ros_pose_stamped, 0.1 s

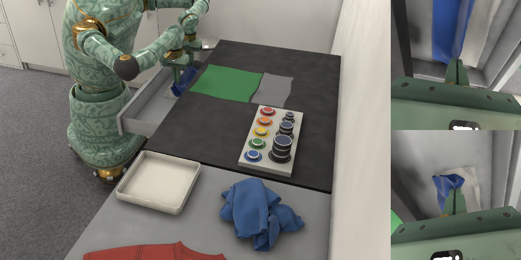R 512 -120 746, 3 0 -100, -100 0 -3, 2. L 511 54 746, 3 0 -100, -100 0 -3, 2. Base. Camera 1063 -1423 1553, -27 75 -61, 94 33 0
right_pose: {position: {x: 0.5116, y: -0.1203, z: 0.7460}, orientation: {x: -0.709, y: 0.705, z: -0.013, w: 0.010}}
right_gripper: {position: 0.0021}
left_pose: {position: {x: 0.5107, y: 0.0545, z: 0.7465}, orientation: {x: -0.707, y: 0.707, z: -0.011, w: 0.011}}
left_gripper: {position: 0.0018}
base: {forward: 0.0000, left: 0.0000, turn_left: 0.000}

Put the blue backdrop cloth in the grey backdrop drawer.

right_pose: {position: {x: 0.4972, y: -0.1202, z: 0.7333}, orientation: {x: -0.709, y: 0.705, z: -0.019, w: 0.012}}
right_gripper: {position: 0.0054}
left_pose: {position: {x: 0.4963, y: 0.0544, z: 0.7328}, orientation: {x: -0.707, y: 0.706, z: -0.014, w: 0.019}}
left_gripper: {position: 0.0000}
base: {forward: -0.0001, left: -0.0002, turn_left: 0.000}
